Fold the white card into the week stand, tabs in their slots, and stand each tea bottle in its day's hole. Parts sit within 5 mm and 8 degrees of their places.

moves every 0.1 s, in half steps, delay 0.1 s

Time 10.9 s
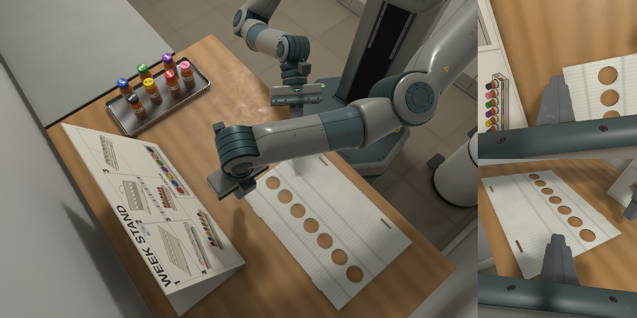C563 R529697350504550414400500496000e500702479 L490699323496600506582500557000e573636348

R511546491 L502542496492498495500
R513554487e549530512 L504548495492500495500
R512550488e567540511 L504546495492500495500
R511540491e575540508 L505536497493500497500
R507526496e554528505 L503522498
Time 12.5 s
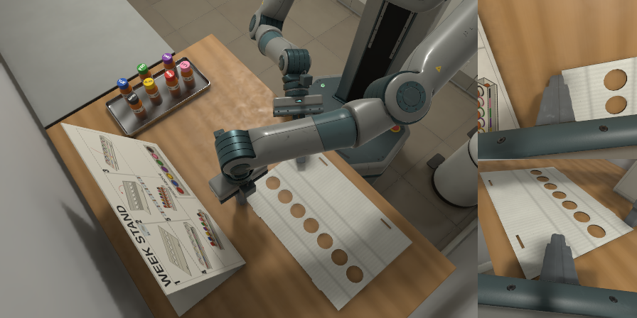C563 R531705347504546412400500495000e513710482 L491708323500600500582500558000e572640350

L510490505536500525500
L510484505542500526500e536520474
L511478503542502526500
L509474504541502525500
L512468504539502526500
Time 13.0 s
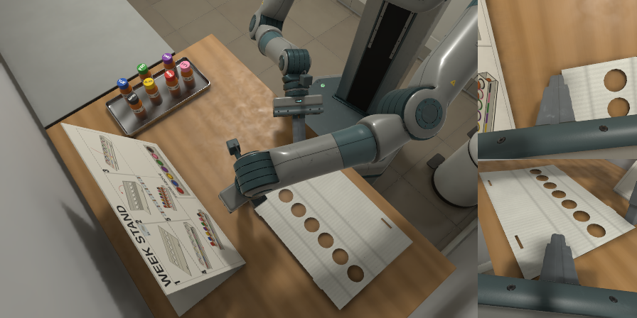C563 R531705347504546412400500495000e513710482 L491706323483596523582501558000e581645343

L513464506538502524500
L517454509
L520448509517502509500
L523440514
L526436517
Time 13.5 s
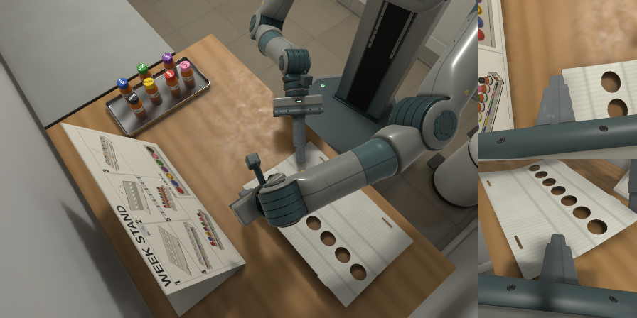C563 R531705347504546412400500495000e513710482 L493698324471587540582501558000e587646339

L531432521
L536430525
L543428528
L548430534
L557432540502500499500
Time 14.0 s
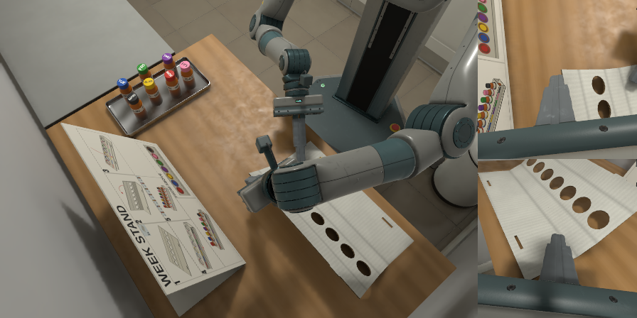C563 R532705347504546412400500495000e513710482 L498685328471587540582501558000e595647334

L566436547502498499500e563510469
L570444551502496499500e567510469
L570454551e571502467
L568468547501496497500e567496469
L562478544501498497540e562498474
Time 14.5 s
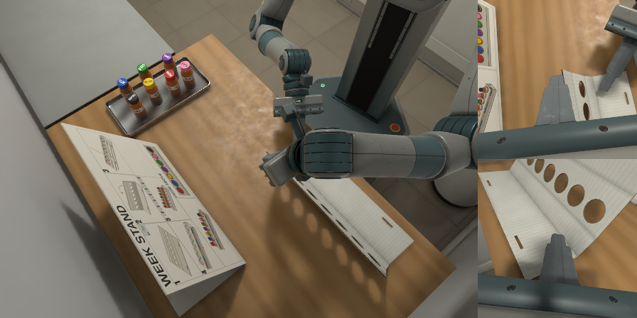C563 R532705347504546412400500495000e513710482 L510674337469587539580501560000e608649328

L545488531502498496540
L529496520503500498540
L512500509502500499540
L505500504502502499540
L503500501500502500538
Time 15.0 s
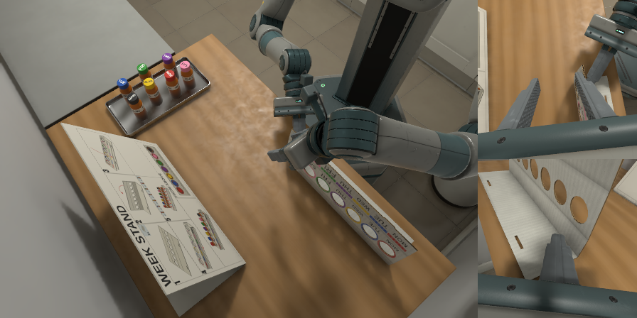C563 R532705347504547412400500495000e513710482 L517672342469587539579500562086e614649326

R499528503
hold
hold
hold
R497528502 L517500513501500497500
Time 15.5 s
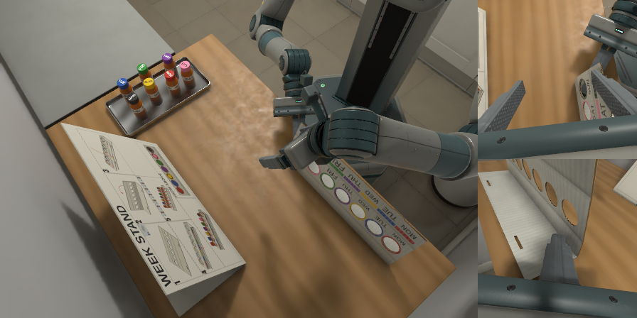C563 R532705347504547412400500495000e513710482 L517672342469587539579501561113e614649326

R495530499510498501500 L535502528
R492530498 L553512541
R492532498 L561524547
L562540549502500499500
L561554547
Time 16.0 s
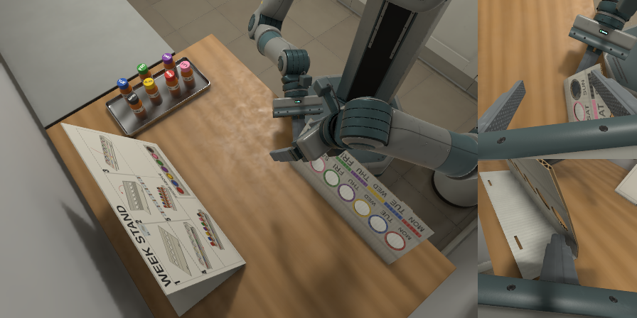C563 R532705347506547412400500494000e512709481 L524674347469587539579501562112e620652325

L554564542
L545572536
L536574529
L529572525
L523564519
